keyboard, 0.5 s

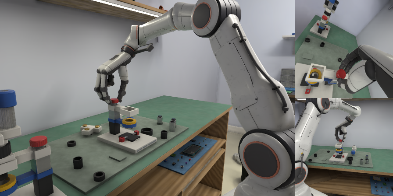R -137 181 837, 1 100 -1, -84 0 -54, 26, tips 21 42 176, 33 91 178, 9 88 177, -14 58 86, -30 57 77. Base. Camera 359, 0 21 98, 100 -1 0

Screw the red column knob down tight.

> d2 w1 e41 x15 index 1 1 0 middle 0 1 -1 ring -1 2 -5 little -1 1 -4
